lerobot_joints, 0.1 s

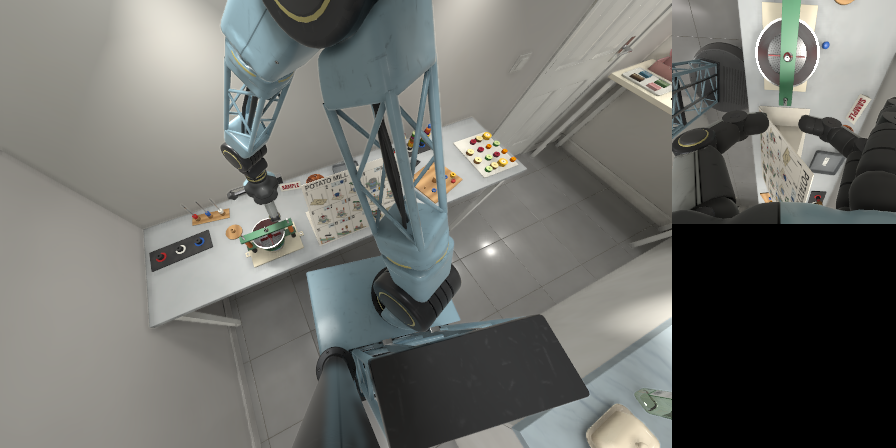R joints -31 23 9 125 -5 33 32, 457 319 290, -1 0 -100, 98 19 -1, 34, tips 0 -30 158, 30 123 159, 0 28 160, -30 125 157. Torso joints 701. Base. Camera 1 189 982, 44 -10 -89, -22 -97 0
{"j1.pos": -30.9, "j2.pos": 23.0, "j3.pos": 8.7, "j4.pos": 125.4, "j5.pos": -5.3, "j6.pos": 32.6, "j7.pos": 32.2, "grip.pos": 23, "thumb_x.pos": 0.0, "thumb_y.pos": -30.1, "thumb_z.pos": 157.9, "index_x.pos": 30.3, "index_y.pos": 122.9, "index_z.pos": 158.7, "middle_x.pos": 0.0, "middle_y.pos": 27.6, "middle_z.pos": 160.1, "ring_x.pos": -30.3, "ring_y.pos": 124.7, "ring_z.pos": 156.8, "t1.pos": 701.4, "forward.pos": 0.0, "left.pos": 0.0, "turn_left.pos": 0.0}

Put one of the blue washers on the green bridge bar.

{"j1.pos": -25.2, "j2.pos": 19.6, "j3.pos": 8.6, "j4.pos": 128.5, "j5.pos": -4.5, "j6.pos": 33.4, "j7.pos": 26.0, "grip.pos": 23, "thumb_x.pos": 0.0, "thumb_y.pos": -29.9, "thumb_z.pos": 157.9, "index_x.pos": 30.3, "index_y.pos": 125.1, "index_z.pos": 157.1, "middle_x.pos": 0.0, "middle_y.pos": 27.9, "middle_z.pos": 160.2, "ring_x.pos": -30.3, "ring_y.pos": 124.5, "ring_z.pos": 157.0, "t1.pos": 701.3, "forward.pos": 0.0, "left.pos": 0.0, "turn_left.pos": 0.0}
